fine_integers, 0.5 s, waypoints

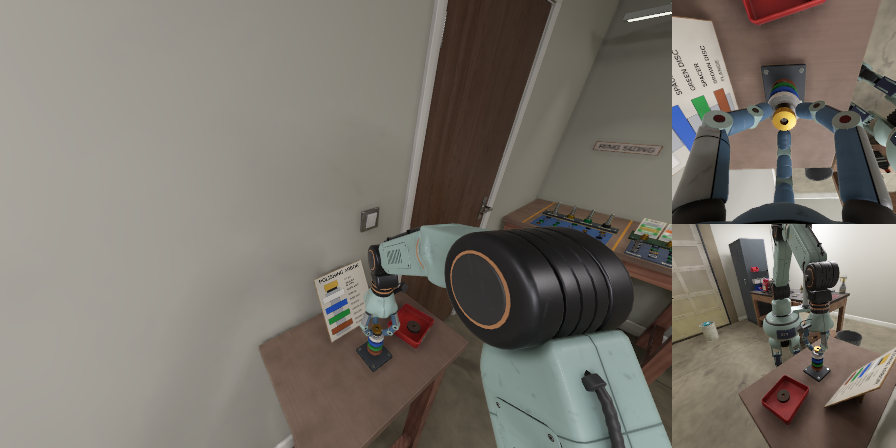R 510 50 126, 0 0 -100, -100 4 0, 33, tips 0 -25 146, 21 12 146, -21 13 147. Base. Camera 64 204 702, 89 -6 -45, -7 -100 0
50954,5038,12568,-21730,22635,15,3278,0,-2453,14626,2076,1191,14618,-2127,1256,14667,0,0,0

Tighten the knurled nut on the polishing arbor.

50924,5080,12524,-16529,26627,-85,900,0,-1775,14627,1910,1046,14644,-1294,714,14676,-77,23,0
